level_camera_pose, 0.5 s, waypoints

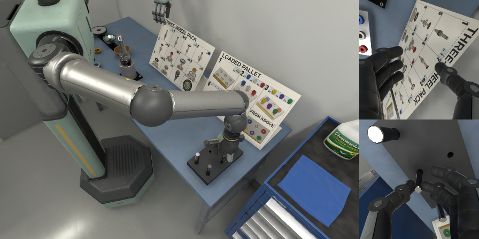R 184 780 425, 0 100 0, -22 0 97, 6, tips 0 -14 146, 23 25 146, 0 10 143, -23 25 146. L -84 542 1126, -1 100 -1, 46 1 89, 50, tips 0 34 145, 23 -33 146, 0 -33 146, -23 -33 147. Base. Camera 1667, 0 78 62, 100 0 0
R546695356500600500478500597006t500500500i500500500m500500500r500500500 L479635531499600499546501589050t500500500i500500500m500500500r500500500 B500500500

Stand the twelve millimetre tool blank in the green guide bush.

R546688357499600500477500597000t500517492i500501500m500483491r500501500 L479635532499600499546501589049i500501500
